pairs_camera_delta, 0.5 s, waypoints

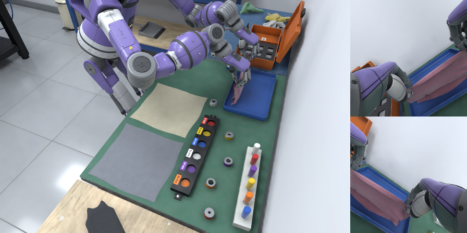R 254 -142 970, 11 71 69, 91 20 -35, 0, tips 15 43 123, 20 56 125, 4 56 124, -12 52 122. L 327 -267 1092, 12 71 69, -91 -20 36, 2, tips 16 -41 122, 21 -57 125, 4 -57 124, -12 -53 122. Base. Camera 731, 0 -68 -73

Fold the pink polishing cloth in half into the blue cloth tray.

R: position x=-8 y=+6 z=+11 rotation rx=+0.1 ry=-0.4 rz=+0.4 thumb thumb_x=+0 thumb_y=+5 thumb_z=-2 index index_x=+0 index_y=-5 index_z=-2 middle middle_x=+0 middle_y=-1 middle_z=+0 ring ring_x=+0 ring_y=+0 ring_z=+0 | L: position x=-8 y=+6 z=+12 rotation rx=+0.5 ry=-0.6 rz=+0.5 grip=-2 thumb thumb_x=+0 thumb_y=-5 thumb_z=-2 index index_x=+0 index_y=+4 index_z=-2 middle middle_x=+0 middle_y=+2 middle_z=-1 ring ring_x=+0 ring_y=-1 ring_z=+0 | base forward=+0 left=+0 turn_left=+0.0
